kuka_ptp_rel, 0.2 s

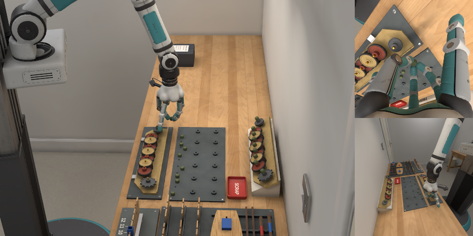R joints -2 53 108 0 19 19, 536 19 76, 0 0 -100, 95 -30 0, 11, tips 0 -14 147, 100 -33 140, 8 11 146, -8 10 146, -96 -31 142. Torso joints 877. Base. Camera 293 -1779 1173, 12 84 -52, 99 -17 -4

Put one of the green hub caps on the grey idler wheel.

PTP_REL {A1 0.06, A2 -2.25, A3 6.58, A4 0.08, A5 -4.31, A6 -0.14}
GRIP(0.0)
SET_index({index_x 5.4, index_y -0.9, index_z -4.4})
SET_ring({ring_x -0.3, ring_y 1.0, ring_z 1.0})
SET_little({little_x -2.8, little_y -0.3, little_z -1.6})
